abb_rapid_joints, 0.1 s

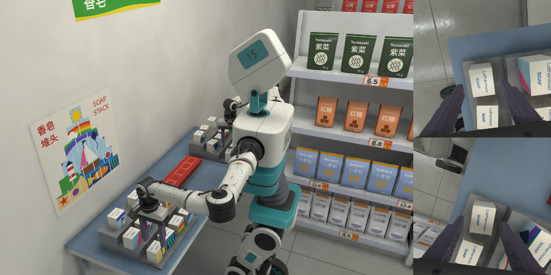R joints 95 77 -101 138 -94 85 -40, 302 -288 107, 0 0 -100, 98 19 -1, 66. L joints 67 99 -75 110 91 -82 -80, 318 509 106, -1 -1 -100, 100 -2 -1, 66. Torso joints 365. Base. Camera -263 1269 1059, 37 -80 -48, -91 -41 -2
T_ROB_R: MoveAbsJ [95.4,76.7,-101.5,137.6,-93.7,85.2,-40.0], vmax, fine, tool0;
T_ROB_R: g_MoveTo 65.7;
T_ROB_L: MoveAbsJ [67.5,99.2,-74.9,110.2,91.3,-82.3,-79.7], vmax, fine, tool0;
T_ROB_L: g_MoveTo 65.9;
Set_torso [364.6];
Set_base [0.0,0.0,0.0];

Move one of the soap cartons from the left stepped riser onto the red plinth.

T_ROB_R: MoveAbsJ [95.3,76.7,-101.5,137.6,-93.7,85.2,-40.0], vmax, fine, tool0;
T_ROB_L: MoveAbsJ [64.7,98.2,-77.8,109.4,89.6,-76.9,-79.4], vmax, fine, tool0;
